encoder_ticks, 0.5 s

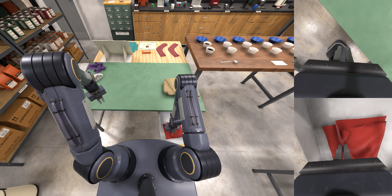R joints -6 77 -23 119 -10 -15 6, 310 -203 699, 0 1 -100, 8 -100 -1, 5. L joints -21 35 -49 102 10 46 14, 442 335 982, 0 0 -100, 66 -75 0, 12. Torso joints 588. Base. Head 0 55. Camera 45 0 1590, 57 0 -82, 0 -100 0
1974,2919,1791,3406,1937,1882,2115,5,1811,2444,1488,3212,2162,2572,2205,12,588,0,0,2048,2048,2674

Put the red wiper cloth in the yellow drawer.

1970,2917,1791,3407,1940,1884,2116,19,1811,2444,1488,3212,2162,2572,2205,12,588,0,0,2048,2048,2674
